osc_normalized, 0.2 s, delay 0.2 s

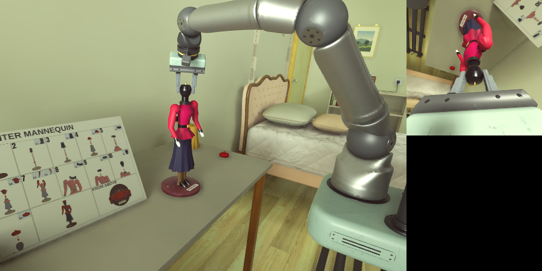R 601 102 373, 25 -32 -91, 80 60 1, 40. Base. Camera 82 854 487, 48 -83 -29, -85 -52 7

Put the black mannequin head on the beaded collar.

[0.001, -0.001, 0.000, -0.001, 0.000, -0.238, 0.39, 0.000, 0.000, 0.000]
